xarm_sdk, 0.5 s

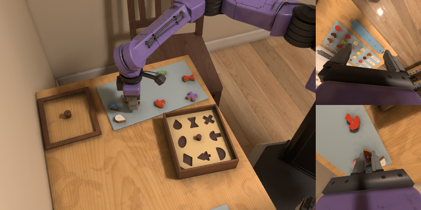R 439 -593 845, 0 0 -100, 80 60 0, 21. L 581 4 1028, 0 0 -100, 0 100 0, 94. Base. Camera 921 -141 1694, -49 -36 -80, -59 80 0
right.set_servo_cartesian([439.0, -592.8, 844.6, 180.0, 0.3, 127.0])
right.set_gripper_position(186)
left.set_servo_cartesian([581.0, 4.3, 1027.7, -180.0, 0.0, 179.9])
left.set_gripper_position(850)
base.move(0.0, 0.0, 0.0)

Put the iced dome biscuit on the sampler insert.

right.set_servo_cartesian([438.6, -592.4, 868.1, 180.0, 0.2, 127.0])
right.set_gripper_position(144)
left.set_servo_cartesian([580.8, 4.5, 1027.8, -180.0, 0.1, 179.9])
base.move(0.2, 0.0, 0.0)
